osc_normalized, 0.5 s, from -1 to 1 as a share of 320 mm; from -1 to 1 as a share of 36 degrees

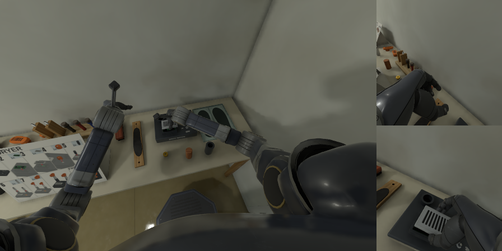R 552 -5 123, 2 24 -97, 100 -5 1, 53, tips 15 13 125, 23 80 126, 7 80 125, -10 43 56, -22 42 51. L 571 183 300, 61 -36 -71, -51 -86 0, 21, tips 16 -21 125, 15 -72 126, 7 -43 74, -10 -40 66, -21 -39 59. Base. Camera 103 -15 743, 54 -13 -83, -23 -97 0

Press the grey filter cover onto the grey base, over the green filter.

[-0.008, 0.028, -0.058, -0.001, 0.004, 0.020, 0.21, -0.004, 0.003, 0.000, 0.000, 0.000, 0.000, 0.000, 0.000, 0.000, 0.000, 0.000, 0.000, 0.000, 0.000, 0.000, 0.000, 0.000, 0.000, 0.000, 0.000, 0.000, 0.56, 0.000, 0.000, 0.000, 0.000, 0.000, 0.000, 0.000, 0.000, 0.000, 0.000, 0.000, 0.000, 0.000, 0.000, 0.000, 0.000, 0.000, 0.000]
